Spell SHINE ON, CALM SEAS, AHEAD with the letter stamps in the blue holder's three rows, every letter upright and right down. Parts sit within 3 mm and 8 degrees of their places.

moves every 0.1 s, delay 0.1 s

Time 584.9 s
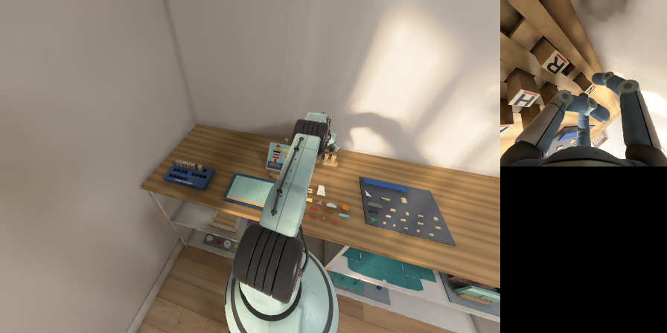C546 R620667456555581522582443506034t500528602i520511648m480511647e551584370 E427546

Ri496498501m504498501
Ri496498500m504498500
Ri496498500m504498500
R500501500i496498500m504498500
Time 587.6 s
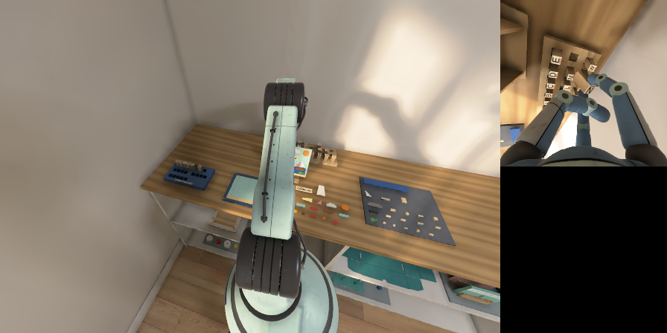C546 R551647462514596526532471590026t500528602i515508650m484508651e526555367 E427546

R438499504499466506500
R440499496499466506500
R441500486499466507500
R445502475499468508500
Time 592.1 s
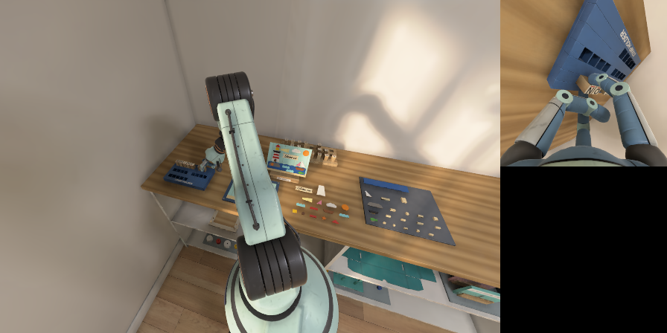C546 R448666415443582501420445521031t500529602i519510650m482510651e492548360 E427546

Rm497502499
Ri500501498m499501498
Rm500500498
Ri499500498m500501498
Rm500501498
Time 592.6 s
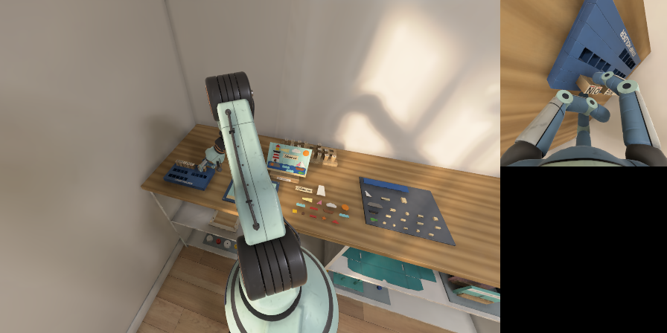C546 R448666415443582501420445521035t500528602i521512648m479512649e492548360 E427546

hold
Rm499500499
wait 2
R500495500
R500488500500501500500
R502477501499503500500
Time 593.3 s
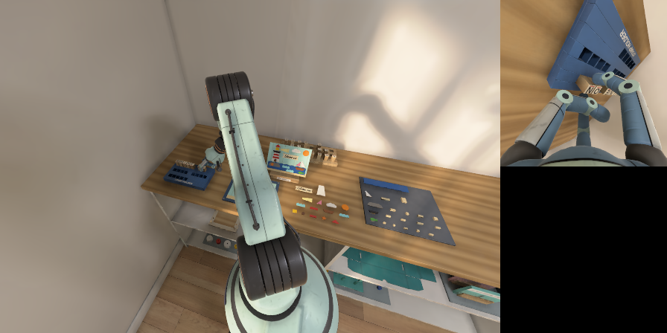C546 R448665415443582501420445522035t500528602i521512647m479512647e492546359 E427546

R506469503497506500500
R518468512494513500500
R531473521491520499500
R543482529486527499500
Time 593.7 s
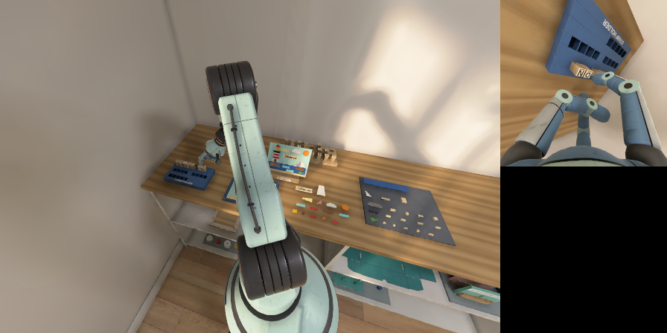C546 R453652419444583504424447537035t500529602i521512647m479512647e497539355 E427546

R549492533483531499500
R552498535481533498500
R552499535481536497500
R550500533481537496500
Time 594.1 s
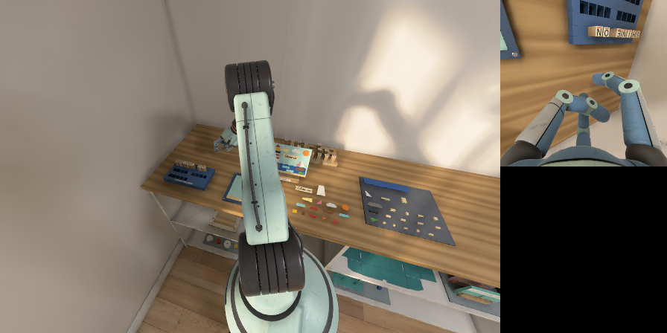C546 R472649431448585507446461574035t500528602i521512647m479512647e505542359 E427546

R549500532482537496500
R549500530483537496500
R548500527484538495500
R549500525485539495500
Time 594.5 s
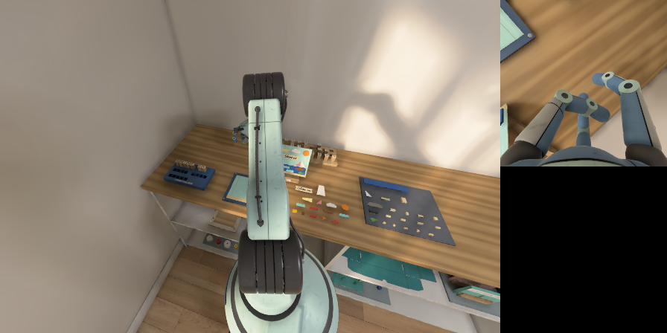C546 R497649446459591509501491600035t500528602i521512647m479512647e516551366 E427546

R549500522487539495500
R550500519488539494500
R550500515489539494500
R550500510490539494500
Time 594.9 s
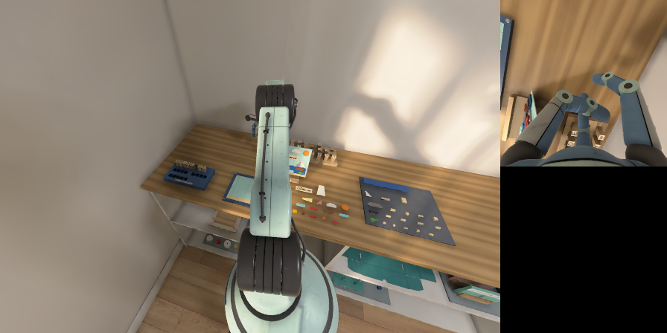C546 R516649455470595510550506587035t500528602i521512647m479512647e522558369 E427546

R551500505490540494500
R553500498490540493500
R554500492491539493500
R554500488492539493500
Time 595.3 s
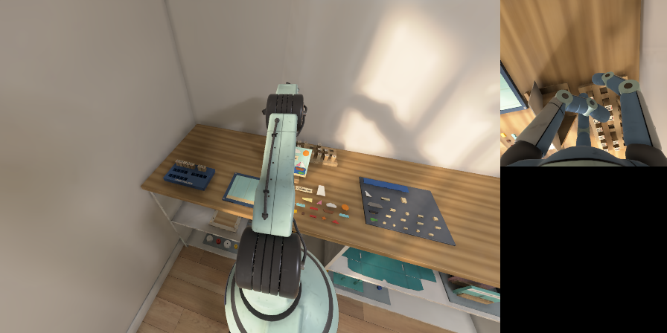C546 R539649457485599508590511542035t500528602i521512647m479512647e530565371 E427546

R552499486493537493500
R545500486494530494500
R536500489496523496500
R525500492498515497500
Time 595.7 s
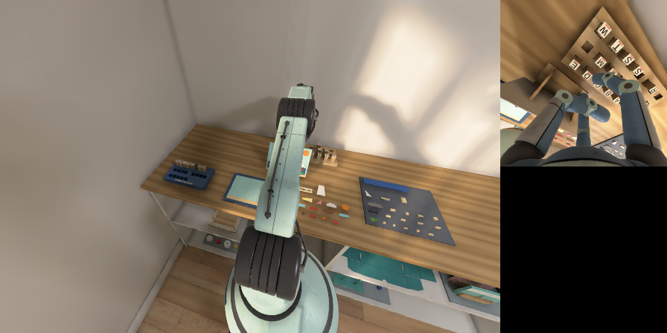C546 R562649451497600501599503490035t500529602i521512647m479512647e538567370 E427546

R515500495499508498500
R506500498500504499500
hold
hold
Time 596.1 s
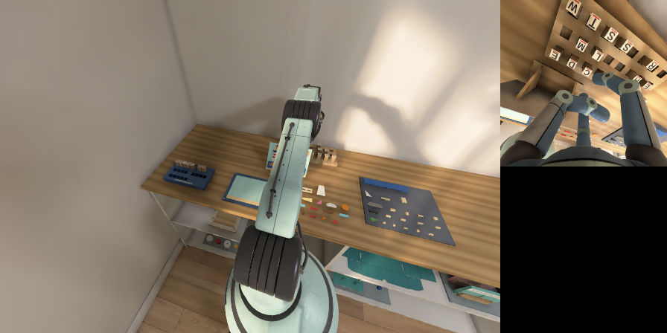C546 R570649449499600500596501474035t500528602i521512647m479512647e541568369 E427546

R500505499
R500511499
R500520499
R500526499
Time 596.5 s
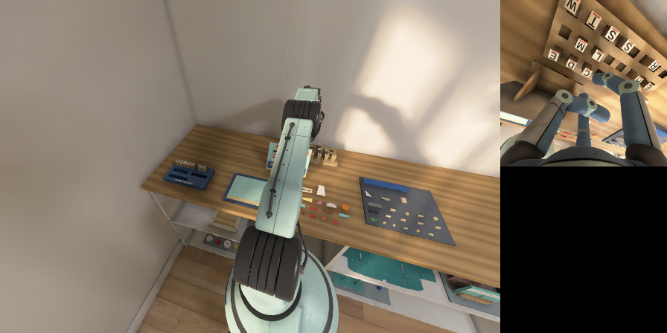C546 R570651448500600500597500474035t500529602i521512647m479512647e541568369 E427546

R500527500
R499524500
R499518500
R500512500
